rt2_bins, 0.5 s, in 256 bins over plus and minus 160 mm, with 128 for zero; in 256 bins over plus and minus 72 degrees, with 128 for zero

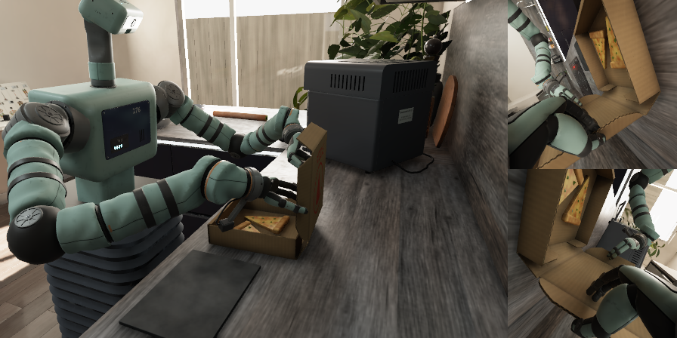R 616 -110 143, 89 19 -41, -21 98 -1, 37, tips 12 13 104, 18 63 105, 3 63 105. L 594 108 141, 86 -24 -45, 30 95 6, 0, tips 16 -35 103, 17 -46 104, 4 -46 103. Base. Camera 763 -748 456, -35 87 -34, 93 37 -1

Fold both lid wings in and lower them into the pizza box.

0 122 133 131 127 132 108 196 128 130 128 128 128 128 128 127 128 128 123 128 125 129 140 255 128 128 128 128 128 128 128 128 128 128 128 128
